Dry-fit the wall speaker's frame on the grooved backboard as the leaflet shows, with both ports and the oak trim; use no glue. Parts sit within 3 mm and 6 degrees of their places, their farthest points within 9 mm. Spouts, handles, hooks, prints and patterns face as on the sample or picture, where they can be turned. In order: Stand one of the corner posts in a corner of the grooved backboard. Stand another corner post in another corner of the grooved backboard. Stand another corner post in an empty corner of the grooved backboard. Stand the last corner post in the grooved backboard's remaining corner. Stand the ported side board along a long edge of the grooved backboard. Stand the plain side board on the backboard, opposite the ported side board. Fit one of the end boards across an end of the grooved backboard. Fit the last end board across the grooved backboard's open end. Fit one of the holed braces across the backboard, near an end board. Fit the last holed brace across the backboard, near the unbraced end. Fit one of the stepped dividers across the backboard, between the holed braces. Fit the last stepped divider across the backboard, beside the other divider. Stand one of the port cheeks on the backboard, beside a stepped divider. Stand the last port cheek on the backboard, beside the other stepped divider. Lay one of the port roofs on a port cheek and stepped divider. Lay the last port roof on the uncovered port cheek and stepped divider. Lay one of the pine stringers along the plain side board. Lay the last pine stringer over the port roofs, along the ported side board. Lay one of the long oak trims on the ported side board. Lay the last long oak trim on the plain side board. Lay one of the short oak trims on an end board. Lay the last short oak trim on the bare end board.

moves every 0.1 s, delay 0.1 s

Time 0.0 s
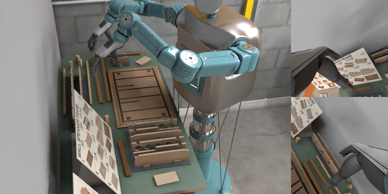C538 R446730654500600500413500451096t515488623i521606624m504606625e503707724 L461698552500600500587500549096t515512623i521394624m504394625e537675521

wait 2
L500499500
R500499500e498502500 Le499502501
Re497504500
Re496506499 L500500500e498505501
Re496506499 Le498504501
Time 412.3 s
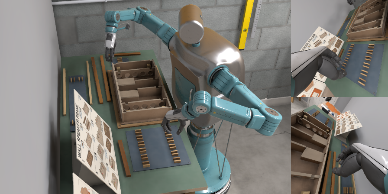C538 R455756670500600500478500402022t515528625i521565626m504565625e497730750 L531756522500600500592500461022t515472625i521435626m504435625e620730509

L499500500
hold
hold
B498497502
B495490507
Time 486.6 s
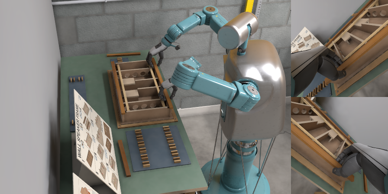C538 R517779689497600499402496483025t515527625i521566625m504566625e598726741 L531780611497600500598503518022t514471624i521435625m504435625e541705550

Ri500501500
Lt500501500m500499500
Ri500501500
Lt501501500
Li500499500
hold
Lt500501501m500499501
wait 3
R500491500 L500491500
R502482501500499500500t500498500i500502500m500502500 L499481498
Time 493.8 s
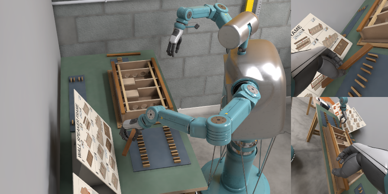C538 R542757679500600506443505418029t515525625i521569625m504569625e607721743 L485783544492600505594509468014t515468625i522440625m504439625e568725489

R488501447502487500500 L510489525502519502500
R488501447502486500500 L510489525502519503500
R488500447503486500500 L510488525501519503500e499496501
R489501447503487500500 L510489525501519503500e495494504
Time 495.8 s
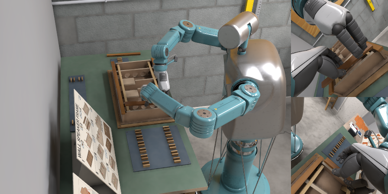C538 R522762591491598519516521403029t515525625i521569625m504569625e553714666 L502769587490597522513524404014t515468625i522440625m504439625e555726501

hold
hold
R500506500 L499503500
R500512500 L499504500500499500500t502481493
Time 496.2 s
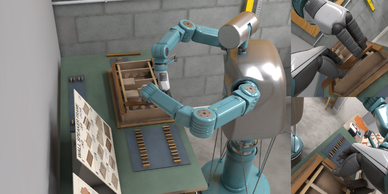C538 R522763591491598519516521403029t515525625i521569625m504569625e553714667 L502769587490597522513524404014t516468625i522440625m505439625e555726501

R499517500 L499505500500498499500
R499519500 L500504499
R500519501e496514502 Lt502480493i499512496
R500515501e496514501 L500501500t502478492i499513495m500508497
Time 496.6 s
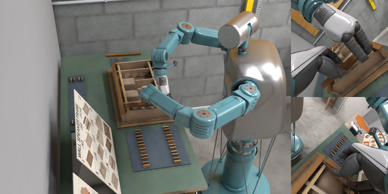C538 R522770591491598519516521403029t515525625i521569625m504569625e552718667 L502771587491597522515523404013t516468624i522439625m505439625e555726500

R500509500
hold
hold
Rt500504500i500498500m500497500
Rt500506500i500492500m500495500
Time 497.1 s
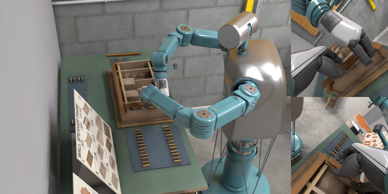C538 R522773591491598519516521403029t515525625i521569625m504569625e551721668 L502771587491597522515523404013t516468624i522439625m504439625e555726501

Rt500506500i500490500m500495500
Rt500505500i500495500m500495500
Rt500501500i500497500m500495500
Rt501507498i500495499m500498499
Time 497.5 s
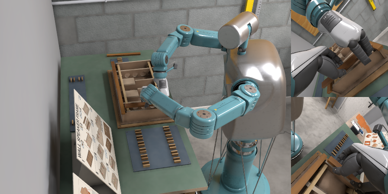C538 R522773591491598519516521403017t515530625i521561626m504562625e551721668 L502771587491597522515523404013t516468624i522440625m504439625e555726501

Rt502520493i499487495m500496497
Rt503531487i499481492m501492496
Rt503529488
Rt503529488i499480492m501491497
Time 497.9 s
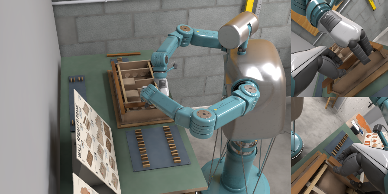C538 R522773591491598519516521403013t515532624i522560625m504561624e551721668 L502771587491597522515523404013t516468624i522440625m504439625e555726501

hold
Rt503527489i497481492m500492497
Rt502526490i496483493m500493497 Lt501479493
Rt502523491i497485494m500494497
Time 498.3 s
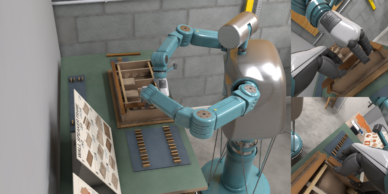C538 R522773591491598519515521403013t515532624i522560625m505561625e551721668 L502771587491597522515523404013t516468624i522440625m504439625e555726500

Rt502521492i498486494m500495497
Rt502520493i499486495m500495498
R500505500 L500504500
R500513500500501501500t503521492i499485494 L500512500500501501500
R500517500e498513503 L500515500500501502500t502480493i499511496
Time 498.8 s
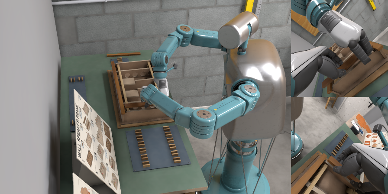C538 R522774591491598519516521403014t515532624i521560625m505561625e551722668 L502772587491597522515524404013t515468624i522440625m504440625e555727500

R501513500500501501500e498513503 L501511500
R503507500t503522492i500484494m500493498e499509503 L503506501
R504503501t503523491i500483493m500493497 L504503501
R502502502t503524491 L502502502
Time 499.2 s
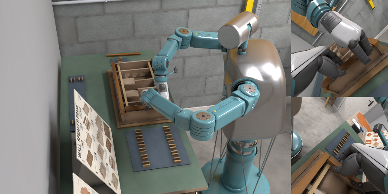C538 R522778591490598519514521403013t515532624i521560625m504561625e551726669 L502776587489597522514524404013t515468624i522440625m504440625e555729500

R500501503t502523491 L500502503
R498501505496500499500 L498502505496500498500
R497501505490499497500 L496502505489500497500
R496502503486499495500 L496502504485500496500e486481520
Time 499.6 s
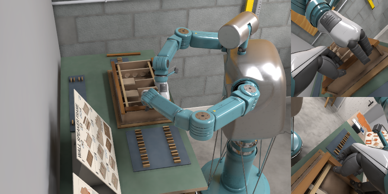C538 R522779592490598516514517402013t515532624i522560625m504561625e550728673 L502777588491598519514520403013t515468624i522440625m504440625e553727503

R497503502487499495500 L497504501487499495500e488482519
R498504501491500495500 L498505500491499495500
R499504500496500496500t503524491 L499505500496500496500
R499504499499500497500 L499507500499500497500
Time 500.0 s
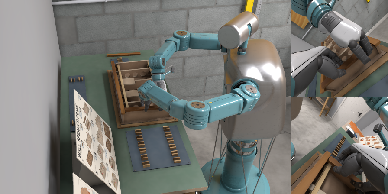C538 R522780592497600500516500401013t515532624i522560625m504561625e550734678 L502778589497600503516503401013t516468624i522440625m504440625e549722509

R500503499 L500507499
hold
hold
Lt502479493i499512496
hold
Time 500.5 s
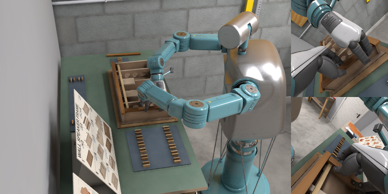C538 R522780592499600499516500401013t515532624i522560625m504561624e550735677 L502779589499600503516503401013t515468624i521440625m504440625e549722509

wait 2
R501503500501500499500 L501505499500500499500
R502505500501499498500 L502506499501500498500
R502506500 L502507499
hold
L501505500500500499500
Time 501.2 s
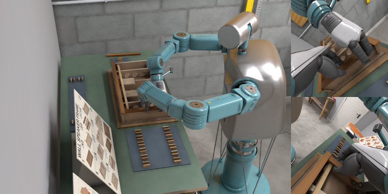C538 R522781592500600500516500401013t515532624i522560625m504561624e550735677 L502779589500600503516503401013t515468624i521440625m504440625e549723509

R501505500t504525490i498483493m500495498 L501505500
Lt502480494i499511496
R501505500500500499500
R501505500t504526490m500494498
Rt504527490i500482493
Lt502481493m500507497
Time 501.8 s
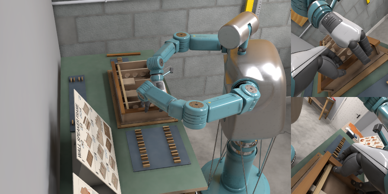C538 R522781592501600499516499401013t515532624i521560625m504561624e550736677 L502780589500600503516503401013t515468625i521440625m504440625e549723509

Lt502481494
Li499510497
R501504500t504525490i499483493m500495498 L501503499i499510496
R500502500 L500501500500500500500
R500501500500500500500t502513496i500492497m500497499 L500500500t501490497i500506498m500504498
Rt499500500i500499500m500499500 Lt501500500i501500500m500501500
Rt500499500i500501500m500501500 Lt500501500i500499500m500499500
Rt500499500i500501500m500502500 Lt500501500i500499500m500499500
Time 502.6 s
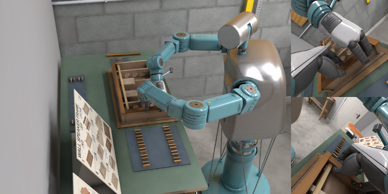C538 R522780592501600499516499401015t515531624i521560625m504561625e550736677 L502779589500600503516503401015t515469625i521439625m504439625e549723509

Rt500499500i500502500m500502500 Lt500502500i500498500m500498500
Rt500498500i500502500m500503500 Lt500502500i500497500m500497500
R500500500t500496500i500503500 Lt500503500i500496500m500495500
Rt500497500i500503500
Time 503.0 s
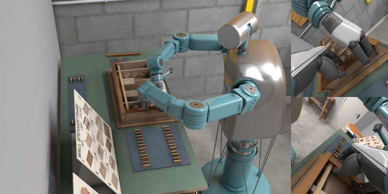C538 R522781592501600499516499401020t515528624i521563625m504564625e550736677 L502779589500600503516503401021t515472625i521436625m504436625e549723509

Rt500499500m500501500
Ri500502500m500501500 Lt501500500
hold
hold
Rm501501501
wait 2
Lm501500500
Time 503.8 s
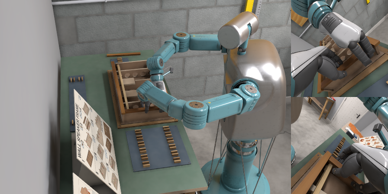C538 R522781592501600499516499401025t515527624i521567625m505567626e550736677 L502779589500600503516503401025t515473625i521434625m504433625e549723509

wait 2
R500493500 L500494500
R500485500 L500486500
R500475500 L500476500
R500470500t501498500i500502500m500502500e501481499 L500472500t500502500i500498501m500498500
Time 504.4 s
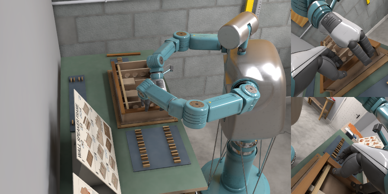C538 R522775592501600499516499401025t515527624i521567625m505567626e550733677 L502774589500600503516503401025t515473625i521434625m504433625e549721509

R500472500 L500475500
R500480500 L500482500i500498500
R500490500 L500490500
hold
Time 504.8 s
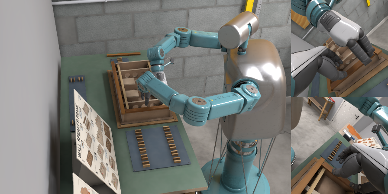C538 R522766592501600499516499401029t515525624i521569625m505569626e551728677 L502766589500600503516503401029t515475625i521431625m504431625e550718509

hold
hold
R500500500
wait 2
B502499499
B509495495
B519489489
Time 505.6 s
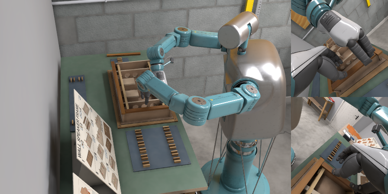C538 R521766593501600499515499401029t515525624i521569625m505569626e550728678 L501766590500600504516504401029t515475625i521431625m504431625e548718511

B528484483
B537479479
B544475475
B549471471
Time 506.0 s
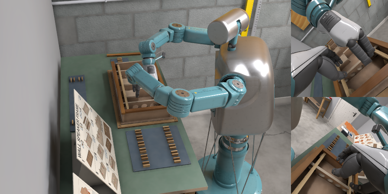C538 R506766612501600499509499400029t515525624i521569625m505569626e540728694 L486766610500600504509504401029t515475625i521431625m504431625e528718527

B553469468
B556467467
B557466467
B556467467
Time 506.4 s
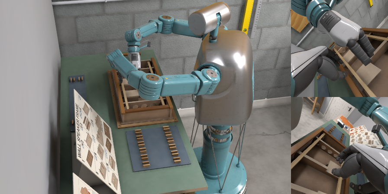C538 R485766643501600499499499400029t515525624i521569625m505569626e528728722 L465766643501600503499503400029t515475625i521431625m504431625e499718557

B553469469
B549472471
B543475474
B536479478
